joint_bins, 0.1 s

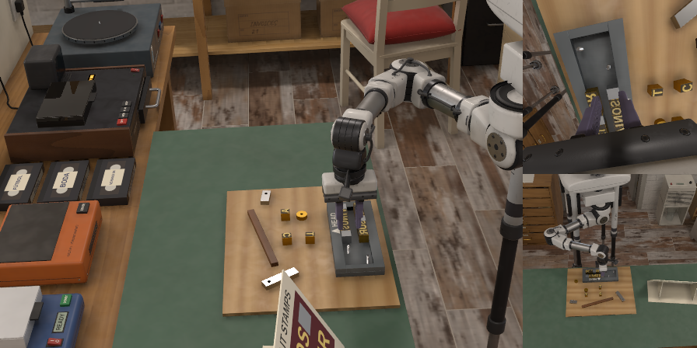R joints 81 87 -83 134 -87 97 -25, 574 -86 72, 0 0 -100, 98 -21 0, 28. Torso joints 630. Base. Camera 1080 1266 1150, -19 -81 -55, -96 26 -5

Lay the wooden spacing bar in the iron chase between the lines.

121 129 127 112 127 128 113 66 128 128 128 128
